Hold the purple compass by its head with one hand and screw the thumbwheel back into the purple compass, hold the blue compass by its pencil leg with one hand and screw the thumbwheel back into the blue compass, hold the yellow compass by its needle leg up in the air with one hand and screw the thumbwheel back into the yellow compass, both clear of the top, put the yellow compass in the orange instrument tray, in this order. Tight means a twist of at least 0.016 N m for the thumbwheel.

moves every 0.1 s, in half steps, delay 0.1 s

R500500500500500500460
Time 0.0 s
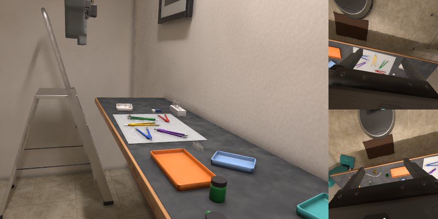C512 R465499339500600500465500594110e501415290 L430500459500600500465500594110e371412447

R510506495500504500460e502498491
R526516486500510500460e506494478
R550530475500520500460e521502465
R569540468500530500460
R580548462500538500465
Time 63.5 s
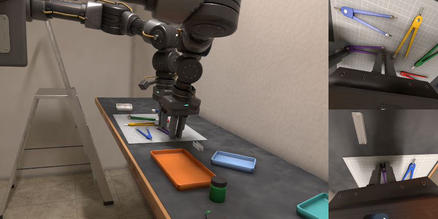C512 R508566440491598516414500450015e517479371 L498564464500600500462500592007e450475493

L499500499500510500500
L500500500500550500500e500482497
L499500501500596500500
L499498501500622500500
L499500501500628500500e502466491
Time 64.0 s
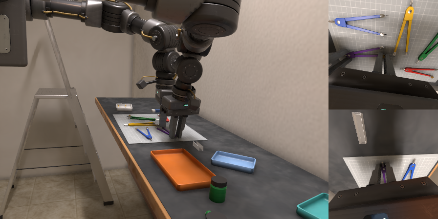C512 R508566440491598516414500450015e517479371 L498564464500600500493500600006e450472493

L500500503500628500500
L500498503501630499500
L500498503501630499500e501480493
L501500501501630499500e501492496
L501500501500628500500e501498496
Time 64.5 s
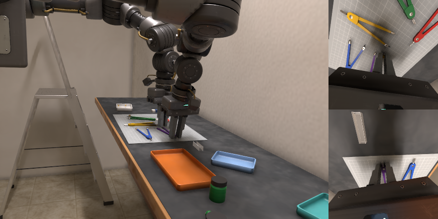C512 R508566440491598516414500450015e517480371 L498564464500600499587500550006e451464491

L500500500501628501500e503504497
L500498500501628499500e501504499
L500500500501630499500e499502499
L501500501500630500500e501500499
L500502500500630500500e500504500
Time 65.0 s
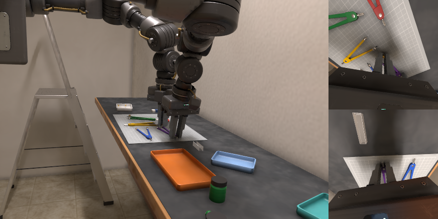C512 R509565440491598516414500450015e517479371 L499563464500600500583500444006e451464490

L503498500500630500500e501496499
L500500500500630500500e501498501
L499498499500630500500e500498500
L500500497499628499500e499502504
L500500497499630499500e499498501
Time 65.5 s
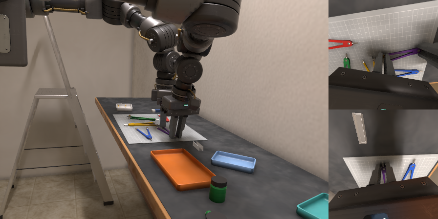C512 R508566440491598516414500450015e517479371 L499564464500600500486500401006e451465490

L500500497500622500500e501498501
L499500499500580500500
hold
hold
L500498497499502501500
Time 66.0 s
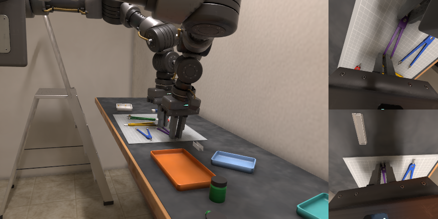C512 R508566439491598516414500450015e517479371 L499564464500600500419500441006e451464490

hold
L500500497500500500500
L501500499499498499510
L501500499499500499507
hold
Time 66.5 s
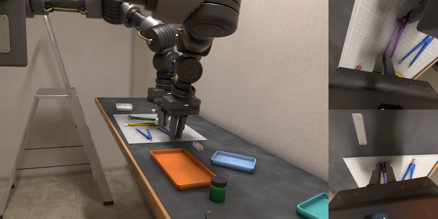C512 R508566439491598516414500450015e517479371 L499564464500600500419500442006e451464490

hold
L499500501500472500500
L499500501500424500500
L500500500500388500500
L500500500500374500500
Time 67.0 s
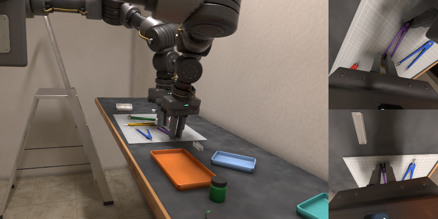C512 R508566440491598516414500450015e517479371 L499564463500600500434500425013e451466491

L499500501500372500500
L499500501500372500500e499524507
L499500501500372500500e500510503
L500500500500372500500e501502499
L500500500500372500500e501502499
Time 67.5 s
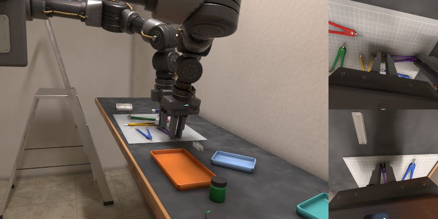C512 R508566440491598516414500450015e517479371 L499564464500600500537500407013e450472493

L499500499499370501500e501498499
L497500500499370501500e503498500
L499500501500370500500e503498500
L500500500500372500500e503502500
L500500500500370500500e500500500
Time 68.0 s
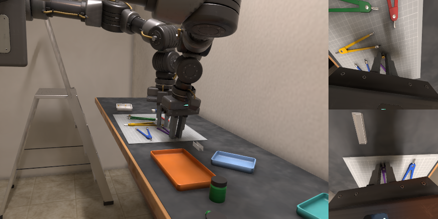C512 R508566440491598516414500450015e517479371 L498564464500600500600500492013e450472493

L499500499500370500500e500502500
L500498500500372500500e501498499
L500500500499372501500e499498499
L500500500500370500500e503500497
L500500500500370500500e500504500
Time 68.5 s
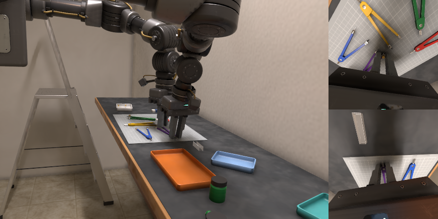C512 R508566440491598516414500450015e517479371 L499564464500600500551500586013e450472493

L499500499500372500500
L500500500500396500500
L499500501499444501500
hold
L499500499500498500500
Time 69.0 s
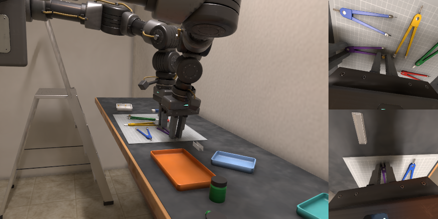C512 R508566440491598516414500450015e517479371 L499564464500600500463500593013e450475493

hold
hold
L500500500500500500486
hold
hold
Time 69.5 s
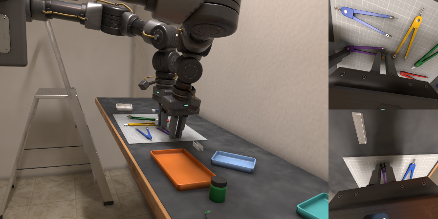C512 R508566440491598516414500450015e517479371 L498564464500600500462500592013e450475493

hold
L501500499500510500500
L501500499500550500500
L500500500500596500500
L500498500500622500500e503468494
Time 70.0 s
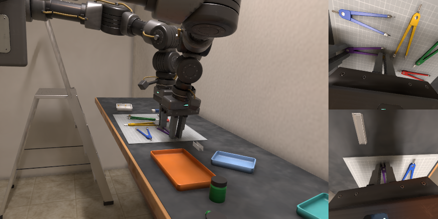C512 R508566440491598516413500450015e517479371 L499564464500600500474500597006e450475493

L500498500500628500500
L500498500500630500500
L500500500499630499500e503466494
L500500500499630499500
L500500500500628500500e503484494
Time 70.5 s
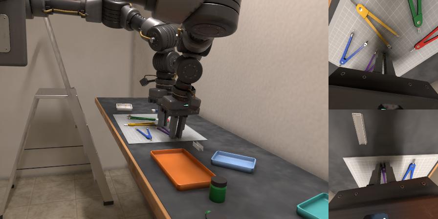C512 R508566440491598516414500450015e517479371 L499564464500600500574500567006e451467491

L501500499500628500500e503496497
L501498499500628500500e501498499
L503498500500628500500e503498500
L501500499499628499500e500502503
L501500499499630499500e500504506
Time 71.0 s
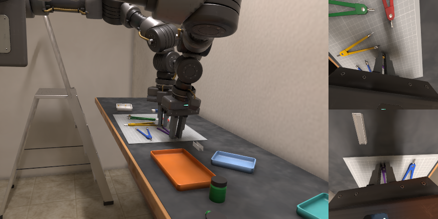C512 R508566440491598516414500450015e517479371 L499564464499600500593501464006e451465490

L501500499499630499500e500500503
L501500499500630500500e503498500
L500498497500630500500e501498499
L500498497499630499500e499498501
L499500499499630499500e499498504
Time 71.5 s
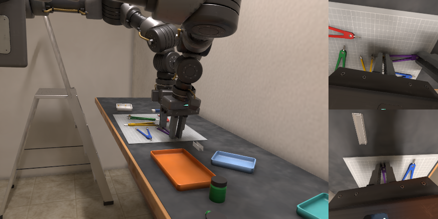C512 R508566439491598516414500450015e517480371 L499564464499600500508500400006e451465489

L500500500499630499500e499500504
L500500500500620500500e500502500
L500500497500580500500
L500498497500534500500
hold
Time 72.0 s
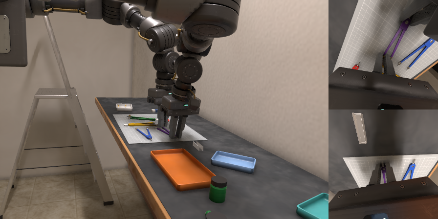C512 R508566440491598516414500450015e517479371 L499564464500600501421500439006e451465490

hold
L500500500499500499510
L500500500499500499507
hold
L500500500
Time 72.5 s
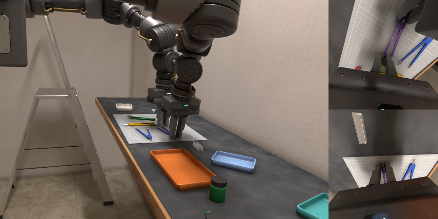C512 R508566440491598516414500450015e517479371 L499564463500600500418500442016e451464490

L500500500500490500500
L500500500500450500500
L500500500500404500500
L499500501500378500500
L499500501499372501500
